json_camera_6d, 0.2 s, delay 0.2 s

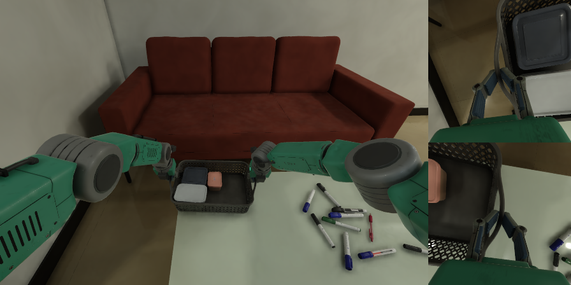R 175 158 844, 1 53 85, 100 3 -3, 7. L -187 153 854, 2 55 84, 100 3 -4, 7. Base. Head 0 36. Camera 1154, 0 -80 -59
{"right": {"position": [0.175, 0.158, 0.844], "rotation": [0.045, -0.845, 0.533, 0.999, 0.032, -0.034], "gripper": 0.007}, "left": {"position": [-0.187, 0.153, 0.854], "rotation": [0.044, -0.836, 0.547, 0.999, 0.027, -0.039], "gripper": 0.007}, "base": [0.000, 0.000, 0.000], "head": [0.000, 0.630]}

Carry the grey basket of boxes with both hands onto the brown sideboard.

{"right": {"position": [0.173, 0.151, 0.837], "rotation": [0.044, -0.845, 0.533, 0.999, 0.033, -0.031], "gripper": 0.000}, "left": {"position": [-0.187, 0.145, 0.847], "rotation": [0.043, -0.837, 0.545, 0.999, 0.025, -0.039], "gripper": 0.000}, "base": [0.000, 0.000, 0.000], "head": [0.000, 0.630]}
